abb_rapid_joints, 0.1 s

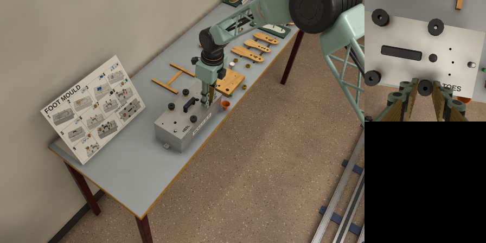R joints 18 53 84 0 43 -20, 883 -279 155, 0 0 -100, 3 -100 0, 30. Torso joints 204. Base. Camera 428 548 1187, 36 -50 -79, -81 -59 1
MoveAbsJ [18.2,53.0,84.2,0.2,43.0,-20.0], vmax, fine, tool0;
g_MoveTo 29.9;
Set_torso [203.6];
Set_base [0.0,0.0,0.0];

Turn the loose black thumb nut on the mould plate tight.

MoveAbsJ [18.2,52.9,84.3,0.3,42.8,1.5], vmax, fine, tool0;
g_MoveTo 20.2;
